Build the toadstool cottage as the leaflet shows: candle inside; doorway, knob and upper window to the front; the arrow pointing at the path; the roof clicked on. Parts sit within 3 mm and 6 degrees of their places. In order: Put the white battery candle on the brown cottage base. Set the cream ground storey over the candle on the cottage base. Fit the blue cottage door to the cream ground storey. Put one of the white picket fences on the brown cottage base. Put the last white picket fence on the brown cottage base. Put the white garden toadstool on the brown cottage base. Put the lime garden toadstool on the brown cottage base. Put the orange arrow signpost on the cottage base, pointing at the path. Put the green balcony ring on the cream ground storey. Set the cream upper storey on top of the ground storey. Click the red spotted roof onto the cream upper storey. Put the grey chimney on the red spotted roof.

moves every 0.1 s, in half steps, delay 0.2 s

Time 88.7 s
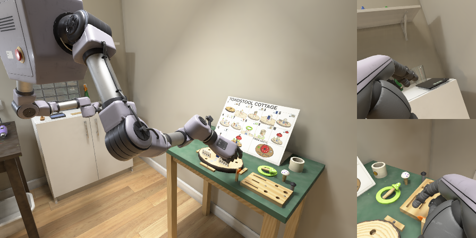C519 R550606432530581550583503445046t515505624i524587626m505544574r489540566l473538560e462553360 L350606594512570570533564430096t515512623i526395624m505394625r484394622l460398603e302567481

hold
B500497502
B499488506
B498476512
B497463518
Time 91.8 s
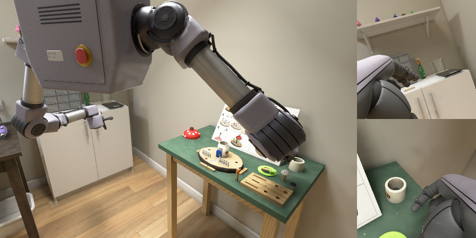C519 R606607432490591540597519482028t515516624i523575626m505544574r489540566l473538560e552537346 L369606545494570571549564441096t515512623i526395624m505394625r484394622l460398603e350567423

R528508471497460539500t500505499i499491498m500500499r500500499l500500499
R526512470507462533500t500499500i500498500m500499500r500500501l500500499
R525514468519466525500t500504500m500499500l500501500
R523514469527468516500t500508499i499494499m500500499r500500499l500500499
R522516465534474505500t500501500i500501500m500501500r500499500l500500501
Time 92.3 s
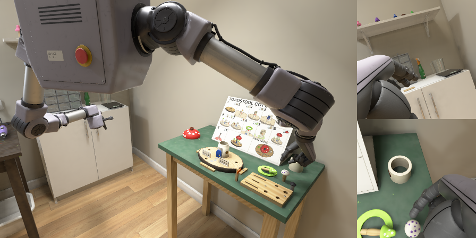C519 R611609424449582525586549514019t515521624i522567625m505543574r489540566l473538559e561527352 L369606545494570571549564441096t515512623i526395624m505394625r484394622l460398603e350567423

R522516465540478494500t500500501r500499500
R520518461541486484500t500498501m500500501r500500501l500500501
R519516464539490478500
R517518464534496476500
R515516471529500475500
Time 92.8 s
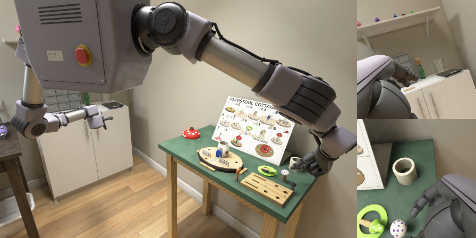C519 R617613416446574539582537544017t515524625i522568625m505544574r489540566l473538560e562525351 L369606545494570571549564441096t515512623i526395624m505394625r484394622l460398603e350567423

R511514477519502481500
R507510485510502486500
hold
R499502498501500497500
hold
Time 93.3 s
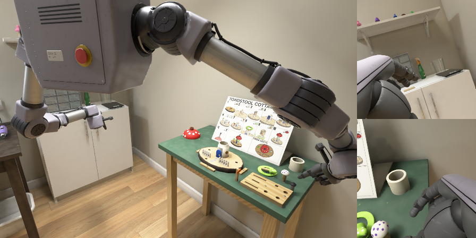C519 R620616410459575552586513549017t515524625i522569625m505544574r489540566l473538560e561527350 L369606545494570571549564441096t515512623i526395624m505394625r484394622l460398603e350567423

R500500500
hold
R496502506
R489508512
R483514523
R477520531
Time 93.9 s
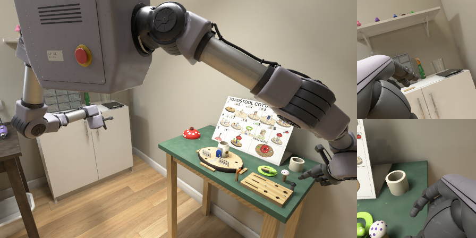C519 R620616411459575552586513549017t515524625i522569625m505544574r489540566l473538560e561527350 L369606545494570571549564441096t515512623i526395624m505394625r484394622l460398603e350567423

R473524537
R471528538
R474526534
R480524528
R486520520
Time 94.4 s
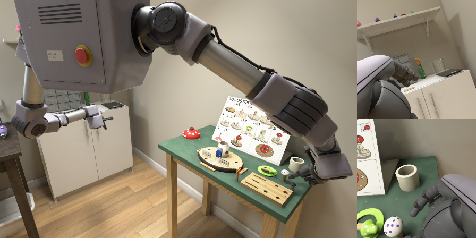C519 R614622419459575552586513549017t515524625i522569625m505544574r489540566l473538560e557534351 L369606545494570571549564441096t515512623i526395624m505394625r484394622l460398603e350567423

R490516514
R494512508
R497508503
R498504501
hold
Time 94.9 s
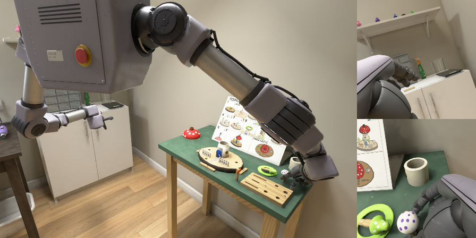C519 R611626423459575552586513549017t515524625i522569625m505544574r489540566l473538560e555538353 L369606545494570571549564441096t515512623i526395624m505394625r484394622l460398603e350567423

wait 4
R498500501
hold
hold
hold
Rt500505499i500498500
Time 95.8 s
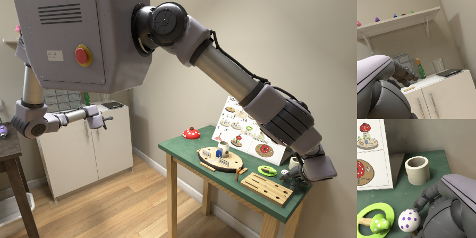C519 R610627423459575552586513549017t515524625i522569625m505544574r489540566l473538560e554538353 L369606545494570571549564441096t515512623i526395624m505394625r484394622l460398603e350567423

Rt500507499i500496500
Rt500506500
Ri500496500
Rt500503500i500496500
Rt500504500i500496500
Rt500504500i500496500
Rt500504500i500496500
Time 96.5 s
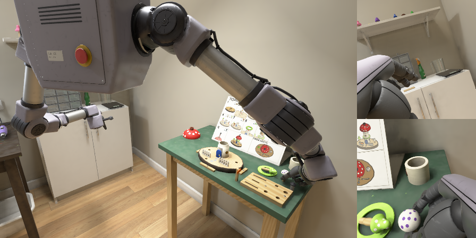C519 R610627423459575552586513549007t515531624i522563625m505544574r489540566l473538560e555538353 L369606545494570571549564441096t515512623i526395624m505394625r484394622l460398603e350567423

Rt500499500
Rt501504499i500496499m500500499r500500499l500500499
Rt501509497i500493497m500500497r500500497l500500497
hold
R499498498t501510497i499492497m500500497r500500497
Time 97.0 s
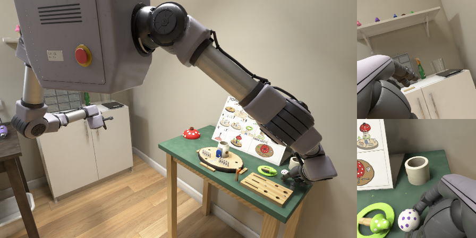C519 R610627423459575552586513549003t515533625i522559626m505544574r489540566l473538559e555538353 L369606545494570571549564441096t515512623i526395624m505394625r484394622l460398603e350567423

R499496498m500500497r500500497l500500498
R502490499t502508498m500500497l500500498
R501482502m500500497r500500497l500500498
R500476500m500500497r500500497l500500498
R500476500
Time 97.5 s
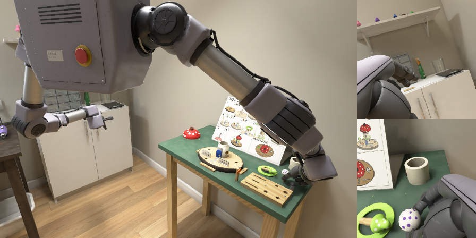C519 R610625423459575552586513549002t514535624i522559625m505544569r489540561l473538555e555536351 L369606545494570571549564441096t515512623i526395624m505394625r484394622l460398603e350567423

R500478500503500501500m500500497r500501497l500501498
R500482500
R500488500m500500497l500501498
Rm500501498r500501499
hold
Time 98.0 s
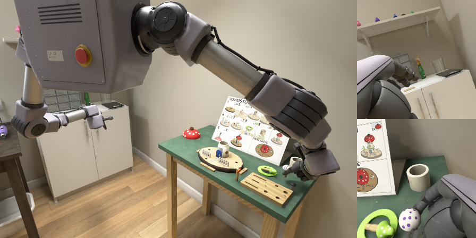C519 R610620423459574553586513549002t514535624i522560625m505544565r488541557l473539553e557531348 L369606545494570571549564441096t515512623i526395624m505394625r484394622l460398603e350567423

Rm500501499r500502499l500501499
hold
R498496501498500501500
R491490505497500503500
R483484512494498506500
R473480520491498510500
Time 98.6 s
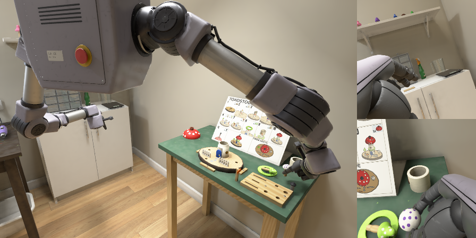C519 R610619423458574553586514549002t514535624i522560625m505545563r488543556l472540551e558530348 L369606545494570571549564441096t515512623i526395624m505394625r484394622l460398603e350567423

R461478528488498513500
R450480534484500516500
R444484539482504515500
R438490541481508513500
R435496539481514507500
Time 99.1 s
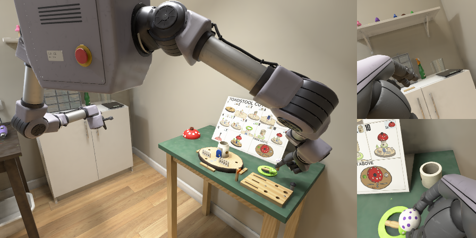C519 R601614429450574544583528548002t514535624i522560625m505545563r488543556l472540551e558527345 L369606545494570571549564441096t515512623i526395624m505394625r484394622l460398603e350567423

R437500539485520501500
R437502539492524494500
R435504538497530491500
R434506536504534486500
R436508535511538482500
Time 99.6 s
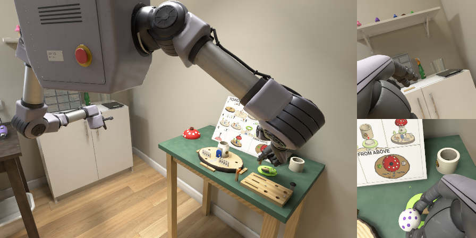C519 R585614440455579542589535531002t514535624i522560625m505545563r488543556l472540551e547541342 L369606545494570571549564441096t515512623i526395624m505394625r484394622l460398603e350567423

R438512534516538480500t503508498
R439516532519536481500
R446518527518530483500
R459520521514524487500
R474518516511514490500
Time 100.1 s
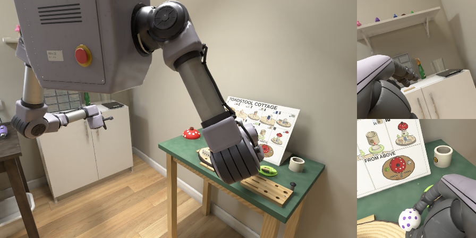C519 R570616449483578560598519503002t515535624i522560625m505545563r488543556l472540551e516563346 L369606545494570571549564441096t515512623i526395624m505394625r484394622l460398603e350567423

R486516509507506495500
R495510504
hold
hold
R499500498
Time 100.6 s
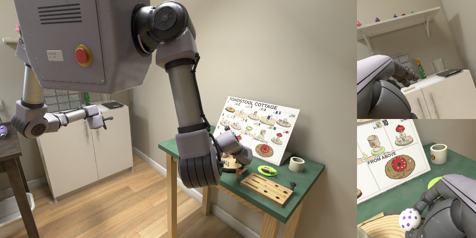C519 R566620452493574566599513495002t515535624i522560625m505545563r488543556l472540551e507567350 L369606545494570571549564441096t515512623i526395624m505394625r484394622l460398603e350567423

hold
R499500498500502500500
R500502500
R500506500
R502510499
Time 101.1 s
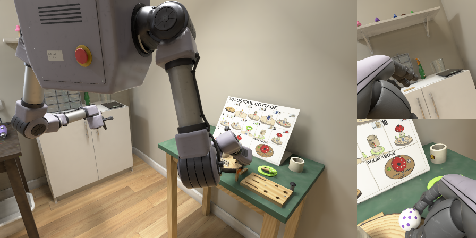C519 R566620452493574566599513495002t515535624i522560625m505545563r488543556l472540551e507567350 L369606545494570571549564441096t515512623i526395624m505394625r484394622l460398603e350567423

R501512497
R499510498
hold
R500502500
hold
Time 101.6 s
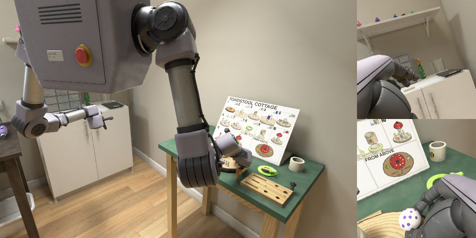C519 R566622452493574566599514495002t516535624i522560625m505545563r488543556l472540551e506567350 L369606545494570571549564441096t515512623i526395624m505394625r484394622l460398603e350567423

hold
R500504500
R500508500
R500512500
R500510500
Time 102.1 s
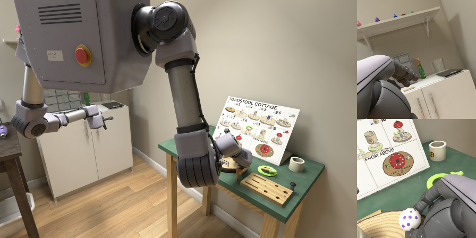C519 R566623452493574566599513495002t516535624i522560625m505545563r488543556l472540551e506567351 L369606545494570571549564441096t515512623i526395624m505394625r484394622l460398603e350567423

R500506500
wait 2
Rt501506498i500494498
Rt500502499i500498499
Rt500499500i500501500
hold
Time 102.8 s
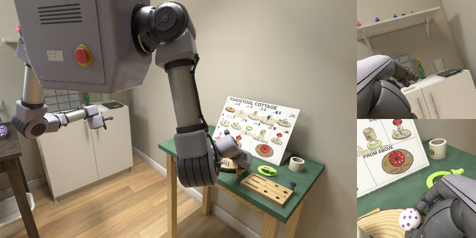C519 R566624452493574566599513495003t515535624i522560625m505545563r488543556l472540551e506567351 L369606545494570571549564441096t515512623i526395624m505394625r484394622l460398603e350567423

Rt500499500i500501500
Ri500501500
Rt500497500i500503500
Rt500494500i500505500m500499503r500499503l500499502
Rm500499506r500497506l500499504
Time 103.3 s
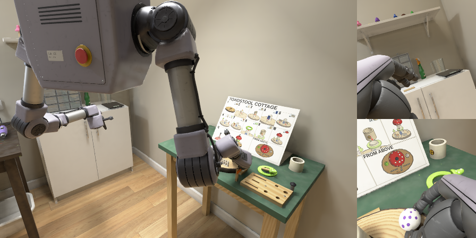C519 R566624452493574566599513495006t515533624i522562625m505545563r488543556l472540551e506567351 L369606545494570571549564441096t515512623i526395624m505394625r484394622l460398603e350567423

Ri500502500r500497506l500499504
Rm500500506r500498506l500499505
Rm500500506r500500505l500499504
Rl500499504
Rm500500503r500500502
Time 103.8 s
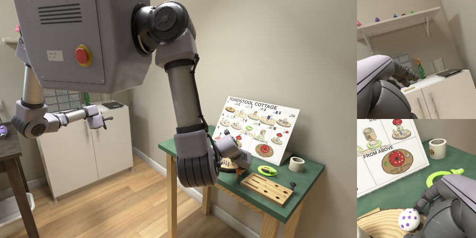C519 R566624452493574566599513495013t515527624i522566625m505544571r489540564l473538557e506567351 L369606545494570571549564441096t515512623i526395624m505394625r484394622l460398603e350567423

hold
Rt500499500i500501500
R501498496
R501492491
R501482485
R505472479
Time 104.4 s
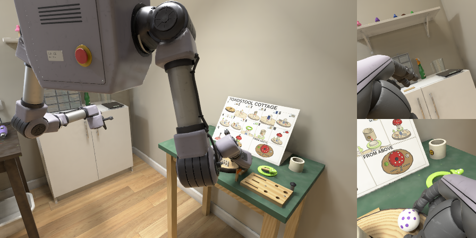C519 R566624451493574566599514495014t515526624i522567625m505544574r489540566l473537559e506567350 L369606545494570571549564441096t515512623i526395624m505394625r484394622l460398603e350567423

R517464471496496499500
R532458465490492497500
R558458459483486495500
R582464457478482493500
R603476456471478491500
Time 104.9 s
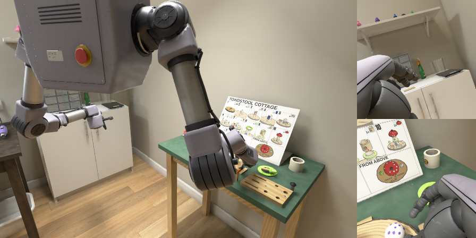C519 R572615443491579561599512499014t515526624i522567625m505544574r489540566l473537559e518559340 L369606545494570571549564441096t515512623i526395624m505394625r484394622l460398603e350567423

R613484454467474490500
R608492458469474490500
R593498463473478490500
R565504473483486493500
R541504484490492495500
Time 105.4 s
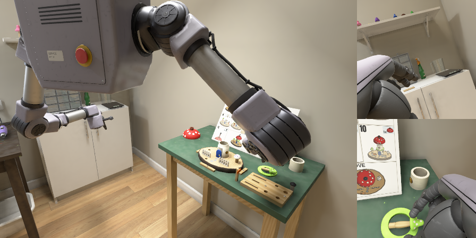C519 R598612431488592538598506518014t515526624i522567625m505544574r489540566l473537559e546538338 L369606545495570571549564441096t515512623i526395624m505394625r484394622l460398603e350567423

R518502492
R508500497497500499500
hold
hold
R498508505
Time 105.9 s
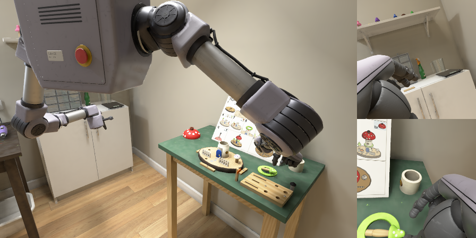C519 R603612428488594533598505521014t515526624i522567625m505544574r489540566l473537559e549536339 L369606545494570571549564441096t515512623i526395624m505394625r484394622l460398603e350567423

R496518514
R492532526
R488542534
R487548536
R489550536
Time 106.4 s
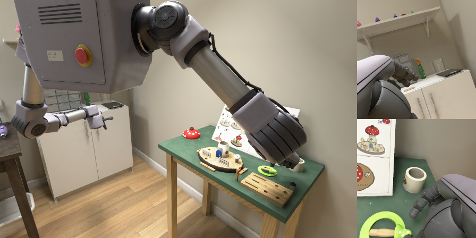C519 R602618433488594533598505521014t515526624i522567625m505544574r489540566l473537559e542546345 L369606545494570571549564441096t515512623i526395624m505394625r484394622l460398603e350567423

R490540527
R493532517
R496522508
R499514504
hold
